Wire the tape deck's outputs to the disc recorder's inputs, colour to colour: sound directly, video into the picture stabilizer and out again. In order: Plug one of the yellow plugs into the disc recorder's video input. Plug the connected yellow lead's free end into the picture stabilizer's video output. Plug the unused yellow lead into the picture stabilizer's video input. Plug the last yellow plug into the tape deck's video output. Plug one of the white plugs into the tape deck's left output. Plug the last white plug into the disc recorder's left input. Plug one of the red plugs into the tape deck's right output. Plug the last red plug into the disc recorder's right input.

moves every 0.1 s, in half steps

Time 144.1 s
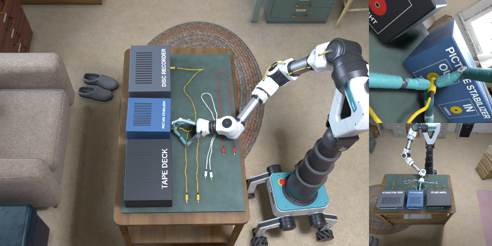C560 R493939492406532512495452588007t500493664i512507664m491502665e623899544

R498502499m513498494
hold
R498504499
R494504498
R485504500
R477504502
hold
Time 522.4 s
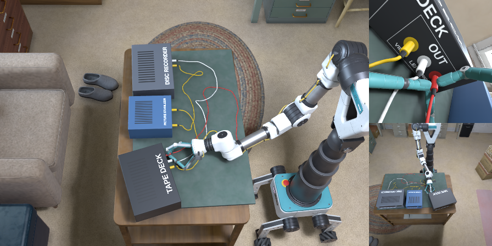C560 R487940456406532488473453584006t500495664i514509665m494502666e638910495

hold
hold
R497502497
R501502498
R502504499
hold
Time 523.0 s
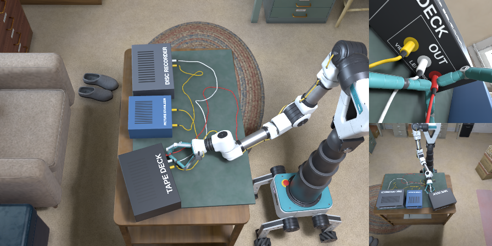C560 R487940456406532488473453584006t500495664i514509666m494502666e639910496

hold
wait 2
R501506498
R499508498
R499510498501502498500
hold
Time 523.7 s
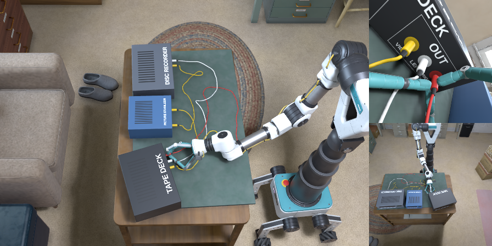C560 R487940456406532489474453584006t500495664i514510666m494502666e639910495

hold
hold
R493508496
R488508497
R488508497
hold
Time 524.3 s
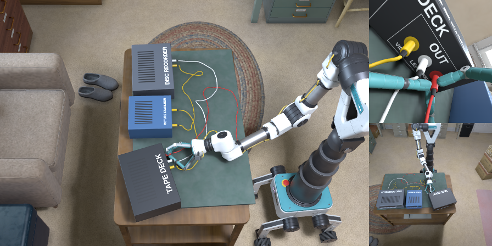C560 R487940456406533489474453584006t500496664i515510666m494503666e638909495

hold
hold
hold
R492508498
R492508498
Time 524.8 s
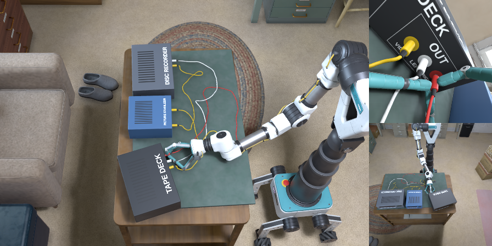C560 R486940456406533489473453584006t500496664i515510666m494502666e637909495

hold
hold
R493508496
R491510494
hold
hold
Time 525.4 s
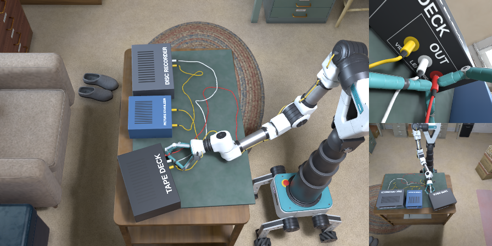C560 R486941456406533488473454585006t500496663i515510665m494503666e637909494

R493510496502500499500i489492496m509495495
hold
hold
R493508496
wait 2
R497506497
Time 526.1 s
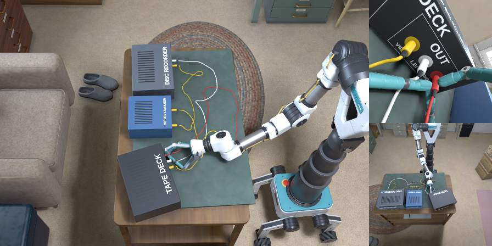C560 R486941456406533488473453584006t500496663i515511665m494503666e637909495

R501504498
R502504499
hold
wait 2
R501502498t500504499
Rt500501500i491493497m505498496
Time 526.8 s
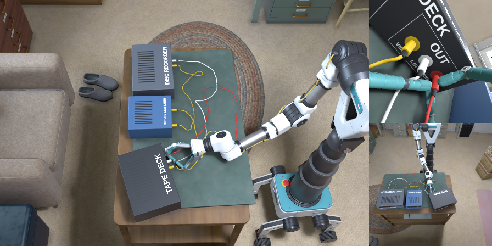C560 R486941456406533488473453584006t500496664i515510666m494503667e638909495

R502500499t500493502i496496500m497503499
R504500499t500487503i500498501m492506501
R510498501t500487503i501499501m492506501
R520498503t500489503i501499501m494504501e515508514
R534494505t500491503m498501500
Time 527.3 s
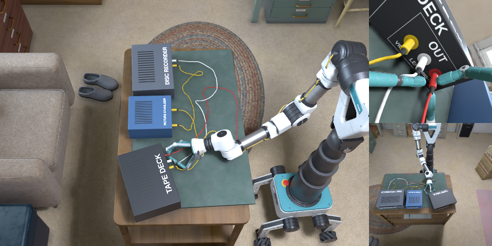C560 R487940457407534488473453584021t500484666i515508667m485509667e638910496

R543488510501502498500t500492503i500500501
R546466513504502495500
R542444514506502487500t500495500i503502500m497502500
R540422513508498477500t500494499i508505500m492505500e484498566
R539412511509494467500t500492502i511507503m489506503e458488569
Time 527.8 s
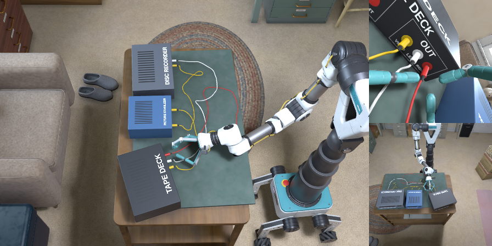C560 R495931460409541490470453583037t500473668i521512668m479512667e643912504

R534418505509488459500
R529428502510484455500
R523438500509480453500
R520442501509480453500i501500500
R516446500508480455500
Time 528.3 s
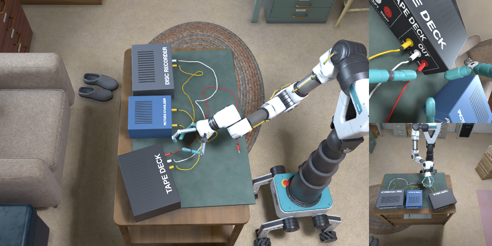C560 R501920461427567484448461576049t500469671i527516671m473515670e629907513

R516450500509482459500
R512460501508486465500
R510468501505490474500
R506480500502494484500
hold
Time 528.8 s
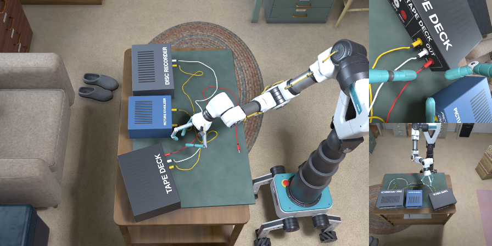C560 R504914461443580481435470569049t500469671i527516671m473515670e616900512

hold
R502498499
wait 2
Rt500497503i502501503m497502503
Rt500482516i514508516m486509516
Rt500460526i534520526m466520527
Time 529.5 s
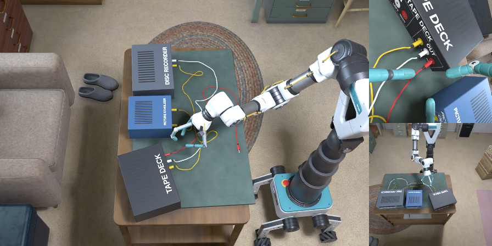C560 R504914461444581481434471569055t500466673i529517673m471517673e615899512

Rt500447522i540523523m460523523
Rt500459510i532519511m468518511
Ri520512502m480512502
Rt500494500i511506500m489506500
hold
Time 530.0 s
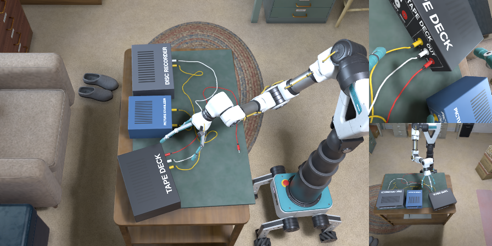C560 R504914461444581481434471569175t500404699i582547700m418547699e615899512

Rm498501500
Rt500506500i494497500m506497500
R501500498t500512500i489494500m511494500
R501502498t500512500m510494500
R499506498t500511500i491495500m509494500
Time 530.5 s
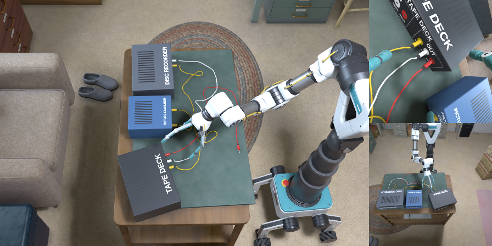C560 R504914461444581481434471569154t500417700i573542700m428541700e615899512

R497510495501500498500t500512500i491495500m510494500
R495514495t500510500i491495500m509495500
R493516494t500503501i496498501m504498501
R491518495t500508501i489494501m511494501
R491518495t500501500i498499500m501499500
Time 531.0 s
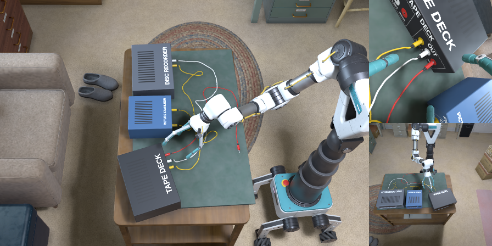C560 R502918460445581482434471569122t500431701i558534701m442533701e615899511

R491520495t500503500i496498500m504498500
R491520495t500497499i504502499m495503499
R491520495m497502499e495496505
R491520494502500499500
R491520495
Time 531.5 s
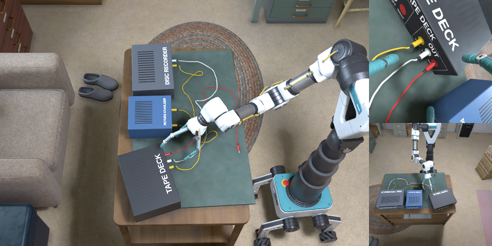C560 R500923460445582482434471569129t500429700i561536700m439536699e615899511

R491520494
R491516494500500500500
R493516496
R495516496
R497518497
